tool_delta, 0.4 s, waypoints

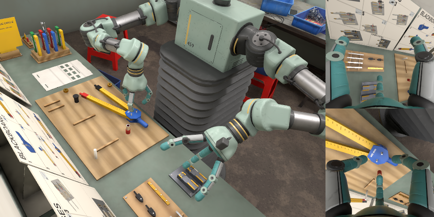R -47 695 794, 1 100 -1, 76 -1 -65, 63, tips 0 -40 143, 34 20 143, -34 19 143. L 109 547 385, -75 57 -33, -65 -71 26, 142, tips 0 82 147, 71 -41 147, -71 -41 147. Base. Camera 1586, 7 67 74, 100 -10 0

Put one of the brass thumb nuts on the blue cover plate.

R500500498500500500517t500488504i511506504m489507504 L500500500500500500500 B500500500
